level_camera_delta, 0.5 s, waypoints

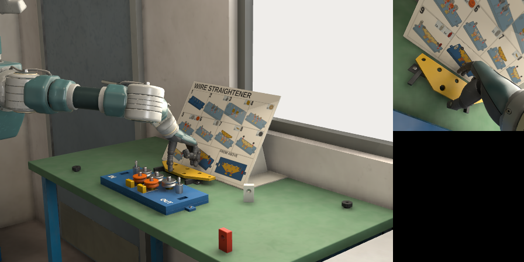R -57 561 1865, 0 100 -1, 78 0 63, 82, tips 15 -2 124, 23 95 125, 6 95 125, -10 40 66, -21 39 60. Base. Camera 602, 0 23 97, 100 2 0

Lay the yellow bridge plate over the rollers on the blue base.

R502515499500500500481t500509500i500488500m500491500r500500499l500500500
